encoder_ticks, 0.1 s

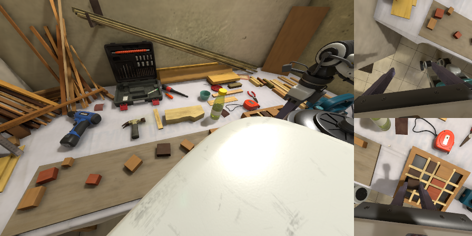R joints 92 145 -82 112 -88 99 -15, 44 -610 96, -1 1 -100, -30 -95 -1, 39. L joints 116 74 -84 120 113 -112 51, 330 330 225, 0 0 -100, 0 -100 0, 128. Torso joints 360. Base. Camera 125 -59 461, 48 -51 -71, -73 -68 0
3096,3699,1111,3326,1046,3179,1876,39,3371,2889,1090,3416,3335,772,2631,128,360,0,0,2048

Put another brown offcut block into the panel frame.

3142,3716,1123,3232,997,3225,1808,29,3371,2886,1094,3413,3337,768,2632,128,357,0,0,2048
